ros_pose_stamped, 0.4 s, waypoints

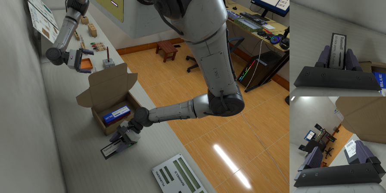R 98 -220 993, -82 57 -9, 52 65 -56, 94. L 180 214 864, 82 3 -57, 4 -100 0, 45. Base. Camera 318 484 1539, -46 -48 -75, -80 58 12
right_pose: {position: {x: 0.0977, y: -0.2204, z: 0.9930}, orientation: {x: -0.417, y: -0.611, z: -0.004, w: 0.673}}
right_gripper: {position: 0.0940}
left_pose: {position: {x: 0.1795, y: 0.2140, z: 0.8637}, orientation: {x: -0.887, y: -0.016, z: -0.461, w: 0.009}}
left_gripper: {position: 0.0447}
base: {forward: 0.0000, left: 0.0000, turn_left: 0.000}

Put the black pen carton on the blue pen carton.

right_pose: {position: {x: 0.0978, y: -0.2203, z: 0.9931}, orientation: {x: -0.417, y: -0.611, z: -0.005, w: 0.673}}
left_pose: {position: {x: 0.1051, y: 0.0701, z: 0.8889}, orientation: {x: -0.886, y: -0.014, z: -0.464, w: 0.005}}
left_gripper: {position: 0.0367}
base: {forward: -0.0001, left: -0.0001, turn_left: 0.000}
